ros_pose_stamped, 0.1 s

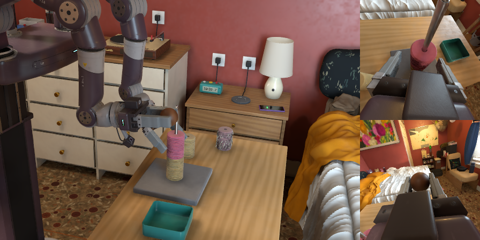R 577 -145 332, 99 8 11, 8 -100 0, 47. L 501 67 145, 79 -22 -57, -27 -96 0, 94. Base. Camera 963 -1058 776, -33 85 -41, 92 38 4
right_pose: {position: {x: 0.5771, y: -0.1450, z: 0.3323}, orientation: {x: -0.666, y: -0.029, z: -0.745, w: 0.030}}
right_gripper: {position: 0.0466}
left_pose: {position: {x: 0.5012, y: 0.0665, z: 0.1449}, orientation: {x: 0.878, y: -0.121, z: 0.459, w: 0.062}}
left_gripper: {position: 0.0940}
base: {forward: 0.0000, left: 0.0000, turn_left: 0.000}

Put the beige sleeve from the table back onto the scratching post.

right_pose: {position: {x: 0.5762, y: -0.1451, z: 0.3326}, orientation: {x: -0.666, y: -0.029, z: -0.745, w: 0.030}}
right_gripper: {position: 0.0366}
left_pose: {position: {x: 0.4639, y: 0.0971, z: 0.1421}, orientation: {x: 0.880, y: -0.097, z: 0.463, w: 0.053}}
base: {forward: -0.0001, left: 0.0000, turn_left: 0.000}
